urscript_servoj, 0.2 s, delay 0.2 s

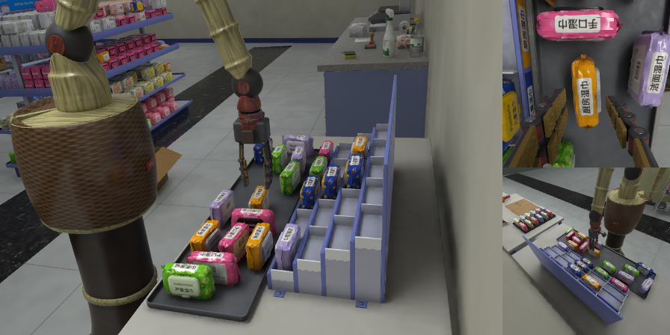R joints 5 30 36 95 1 18 89, 538 -44 125, 0 0 -100, -100 8 0, 52. Torso joints 406. Base. Camera 779 -1194 678, -20 89 -40, 98 17 -10
servoj([0.0898, 0.5246, 0.6269, 1.6651, 0.0110, 0.3205, 1.5504])
rq_move(155)
set_torso([0.406])
set_base([0.000, 0.000, 0.0000])

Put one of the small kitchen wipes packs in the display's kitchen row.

servoj([0.0890, 0.5569, 0.6354, 1.6452, 0.0080, 0.3029, 1.5277])
